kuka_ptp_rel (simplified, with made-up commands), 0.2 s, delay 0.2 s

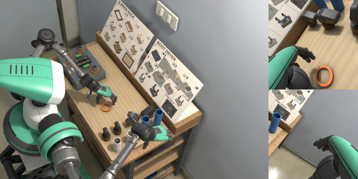R joints 57 105 -21 115 100 -74 20, 432 -412 1104, 0 0 -100, 100 0 0, 96, tips 15 -12 123, 21 106 124, 4 106 125, -13 107 122, -28 104 102. L joints 110 51 -118 129 46 -50 66, 444 74 830, 0 0 -100, -87 49 0, 76, tips 15 -1 124, 24 -92 125, 6 -93 125, -10 -40 66, -21 -39 60. Torso joints 202. Base. Camera -104 -943 2378, 38 51 -77, 84 -54 5

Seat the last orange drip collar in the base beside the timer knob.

R: PTP_REL {A1 0.03, A2 0.03, A3 -0.06, A4 -0.02, A5 0.02, A6 0.04, A7 -0.04}
L: PTP_REL {A1 -0.09, A2 -0.06, A3 0.00, A4 -0.04, A5 -0.11, A6 -0.01, A7 0.07}
L: GRIP(75.9)
